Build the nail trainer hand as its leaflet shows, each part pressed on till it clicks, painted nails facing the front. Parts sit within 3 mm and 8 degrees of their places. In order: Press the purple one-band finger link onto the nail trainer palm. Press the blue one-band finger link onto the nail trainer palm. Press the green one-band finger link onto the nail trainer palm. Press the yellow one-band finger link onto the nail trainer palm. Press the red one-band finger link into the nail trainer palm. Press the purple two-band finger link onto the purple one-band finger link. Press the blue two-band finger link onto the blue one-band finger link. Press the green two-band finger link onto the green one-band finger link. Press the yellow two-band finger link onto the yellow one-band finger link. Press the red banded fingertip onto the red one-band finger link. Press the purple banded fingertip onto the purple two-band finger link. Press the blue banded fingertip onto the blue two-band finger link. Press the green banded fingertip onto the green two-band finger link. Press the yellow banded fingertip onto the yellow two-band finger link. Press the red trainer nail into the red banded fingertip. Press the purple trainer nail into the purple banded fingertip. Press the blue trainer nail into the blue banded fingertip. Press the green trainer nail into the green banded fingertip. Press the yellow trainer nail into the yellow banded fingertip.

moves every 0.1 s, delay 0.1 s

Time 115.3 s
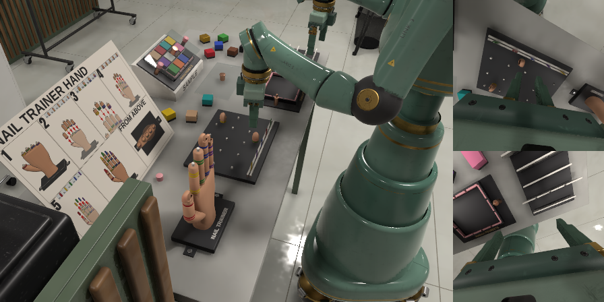C541 R580649554500600499549500587110e646605529 L520652451500600499480499402027e571598399

L505518510501507500500
L502510504
hold
hold
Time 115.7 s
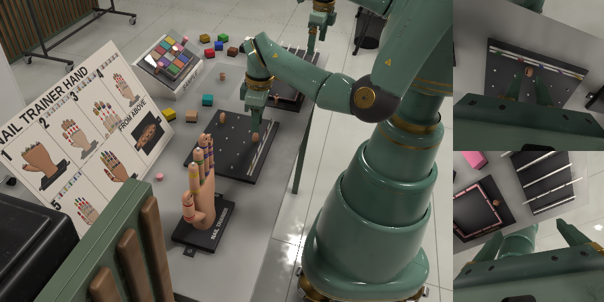C541 R580649554500600499549500587110e646605529 L522657454500600500474500403027e571599401

hold
L500506499
L500513498
L500516499
L500515499500500501500
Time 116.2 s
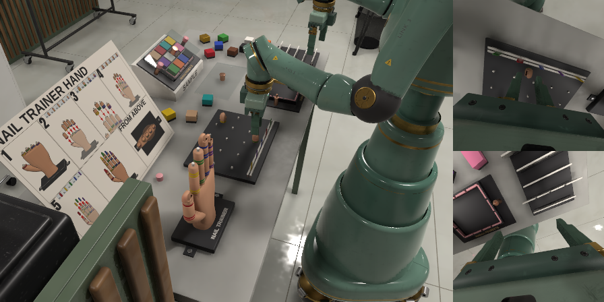C541 R580649554500600499549500587110e646605529 L522662453500600500474500403027e571599401

L500513500
L501511500
L500506500
L500502500500500500473
